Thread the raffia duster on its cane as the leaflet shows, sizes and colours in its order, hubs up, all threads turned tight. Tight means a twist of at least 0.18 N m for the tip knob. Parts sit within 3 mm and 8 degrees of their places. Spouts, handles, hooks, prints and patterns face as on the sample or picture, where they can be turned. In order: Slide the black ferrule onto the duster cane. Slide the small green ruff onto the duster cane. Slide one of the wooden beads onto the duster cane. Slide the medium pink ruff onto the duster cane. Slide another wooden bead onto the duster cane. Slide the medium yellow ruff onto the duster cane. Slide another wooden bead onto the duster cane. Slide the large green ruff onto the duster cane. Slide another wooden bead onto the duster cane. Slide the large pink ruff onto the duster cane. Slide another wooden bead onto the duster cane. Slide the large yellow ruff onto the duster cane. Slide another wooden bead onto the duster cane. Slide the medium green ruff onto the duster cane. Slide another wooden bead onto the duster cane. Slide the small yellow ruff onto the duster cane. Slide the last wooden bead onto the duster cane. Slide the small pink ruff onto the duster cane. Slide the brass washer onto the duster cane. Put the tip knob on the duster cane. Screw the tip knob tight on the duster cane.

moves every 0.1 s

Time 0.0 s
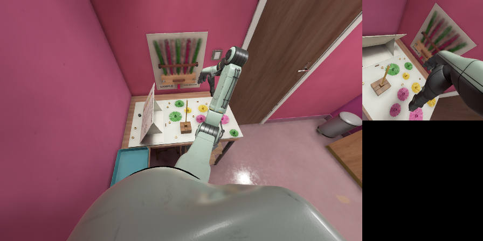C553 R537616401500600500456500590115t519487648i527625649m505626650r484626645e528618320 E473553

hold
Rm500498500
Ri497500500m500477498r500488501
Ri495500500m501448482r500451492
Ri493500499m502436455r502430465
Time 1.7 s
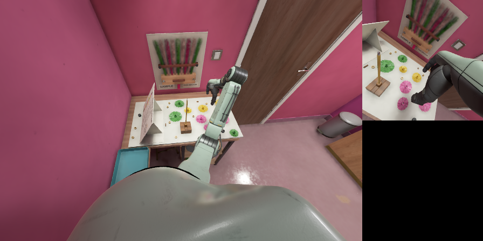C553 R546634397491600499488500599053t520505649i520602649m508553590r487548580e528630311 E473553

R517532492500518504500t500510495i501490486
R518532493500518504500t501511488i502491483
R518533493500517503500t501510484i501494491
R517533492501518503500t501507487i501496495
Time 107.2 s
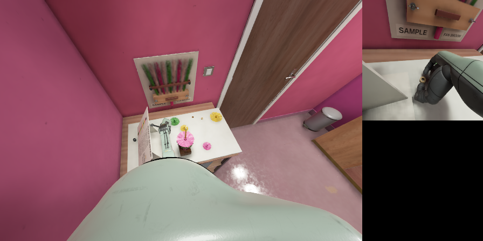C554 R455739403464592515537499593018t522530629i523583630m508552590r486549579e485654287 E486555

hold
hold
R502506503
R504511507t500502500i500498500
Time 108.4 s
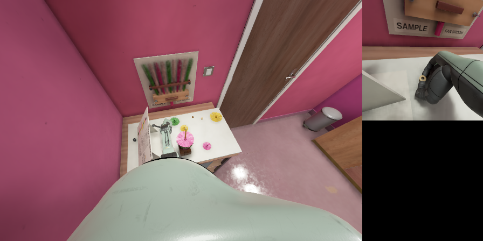C554 R456744404464592514537500593007t523536628i524572629m508552587r486549577e484651293 E486555

Rt500504499m500500496r500500496
R500498500t500505499i501495499m500500496r500500497
R501488500t499503500i500496499m500500496r500501497
R503477500t500501500i500498499m500500496r500501497
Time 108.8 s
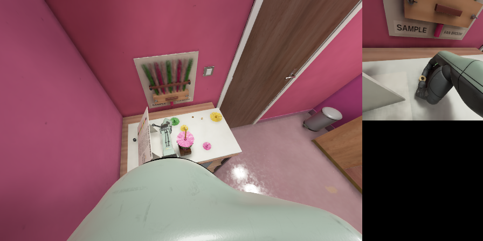C554 R456741404464592514537500593005t522537628i524572630m508551582r486549572e485652291 E486555

R508468499500501500500i500498499m500501497
R513464497500502500500t500502499r500501498
R519462496500504500500i501496499m500501498
R526462496500505500500t500503499i501496498m500501498r500501498
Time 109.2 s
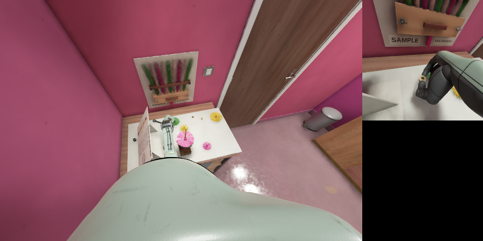C554 R463724403465592516541500591006t522537628i524572631m508553579r486550570e488656282 E486555

R529460494500505500500i501495498m500501498r500501498
R530459492500505500500t501504498m500501498r500501498
R529459489500504500500
R527459487499503500500t501506498i501493497
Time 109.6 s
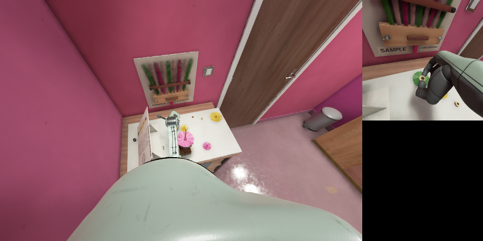C554 R476706399466592519547499588006t523538628i524571630m508554577r486552568e491659274 E486555

R525458484t500505499m500500499
R523459481
R520459478
R518459475500499500500
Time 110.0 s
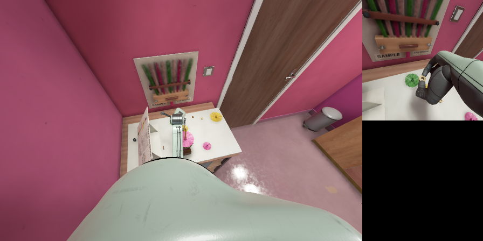C554 R485688389466592519548499588006t523537628i524571631m508554576r486552568e494661268 E486555

R515460473500498500500
R512461470499496500500
R509462468499495500500
R508464466499494500500
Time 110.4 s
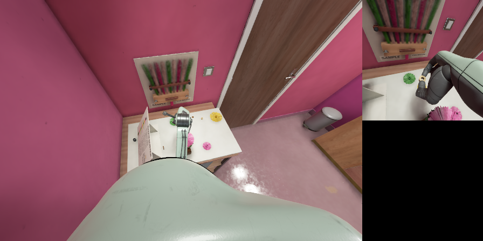C554 R490670375465592518543499590006t523537628i524571631m508554576r486552568e495662262 E486555

R506466465499493500500
R505467463499492500500
R508471464499491500500
R514477466499491500500
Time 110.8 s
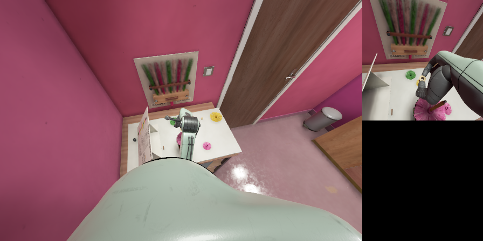C554 R493657359463592514532499595006t523537628i524571631m508554576r486552568e496663258 E486555

R520484469499490500500
R524491474499490501500
R525496480499491501500
R523498485499492500500
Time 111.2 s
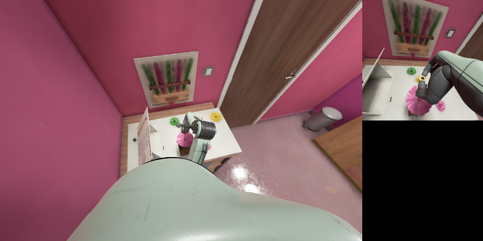C554 R503653347461592508519499598006t523537628i524571631m508554576r486552568e498663256 E486555

R515499491499495500500
R506500497499498500500
R501501500i501495498r500500499
Rt500503499i500497498m500500501r501500500
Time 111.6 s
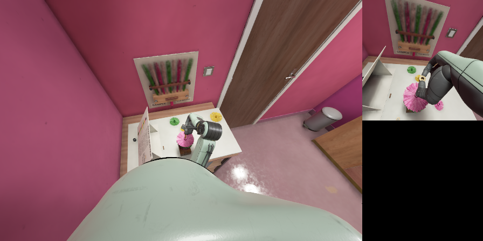C554 R505653346461592506516500599006t522537628i524571631m508554576r486552567e500662257 E486555

Rt500502500i500497499m500500502r500499502
R501503500m500499503r500499503
R502509501t501502499m500499503r500499503
R501513501
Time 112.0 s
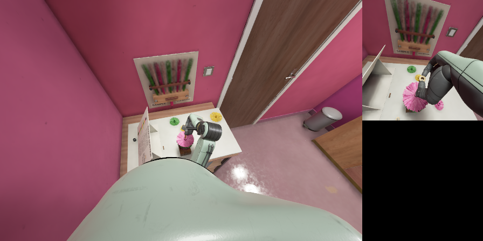C554 R506655346461592506516500599006t523537629i524571631m508553579r486550571e499663256 E486555

R500514501
R500518500
R500525500
R500533500
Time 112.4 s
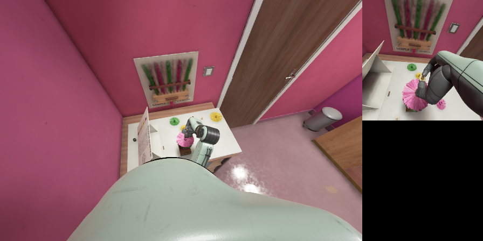C554 R506665346461592506516500599006t523537628i524571631m508553580r487550571e497663251 E486555

R500541500t500503499m500500501r500500501
R500542499i501496498r499500500
R500538499t500504499m500500499r500500499
R500529500t500502499i500498499m500500499r500500499
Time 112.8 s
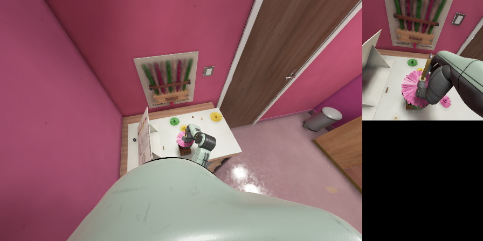C554 R506681346461592506515500599006t523537629i524571631m508553580r486550571e492663242 E486555

R500519500t501500500i499500500r501500500
R500509500t500499500i500501500
R500503500i500501500
Rt500498500i500501500
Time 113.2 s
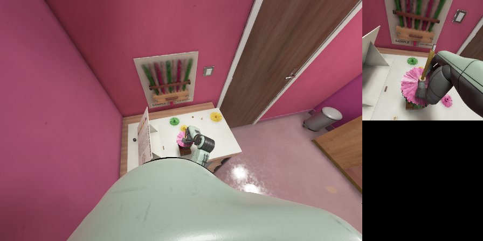C554 R506686346461592506516500599008t523536629i524573631m508553579r487550571e491663240 E486555

Rt500498500i500502500
Rt500494500i499506499m500500502r500500501
Rt500495500i499507499m500500505r500499505
Rt499498500m500500507r500499506
